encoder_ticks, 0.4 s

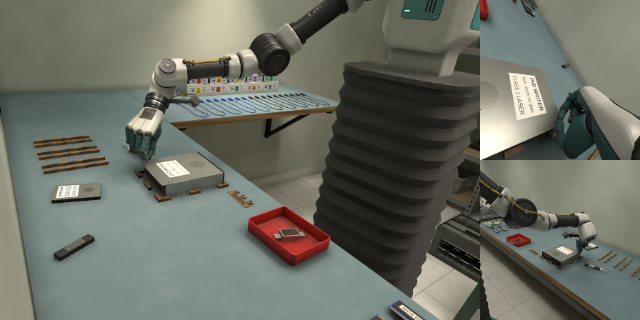R joints 32 29 47 67 -59 -71, 555 -418 842, 16 5 -98, 80 58 17, 0, tips 18 39 106, 20 53 108, 6 44 68, -9 40 60, -20 38 54. Torso joints 456. Base. Camera 982 329 1226, -67 -63 -40, -71 69 9
2415,2383,2587,2806,1380,1246,0,18,39,106,20,53,108,6,44,68,-9,40,60,-20,38,54,456,0,0,2048

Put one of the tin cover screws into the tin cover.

2419,2381,2577,2807,1383,1239,0,19,41,105,19,51,106,6,44,69,-10,40,61,-19,39,54,456,0,0,2048
